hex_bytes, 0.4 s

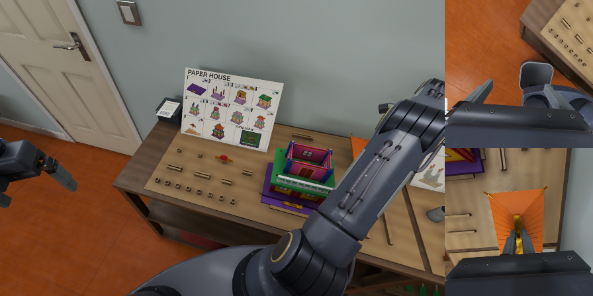R 597 564 472, 0 100 0, 28 0 96, 12. L -368 365 182, 0 100 0, 96 0 29, 110. Base. Camera 727, 0 78 63, 100 0 0

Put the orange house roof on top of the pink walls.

A6C703440800800800FFC800800800800800800000800800800
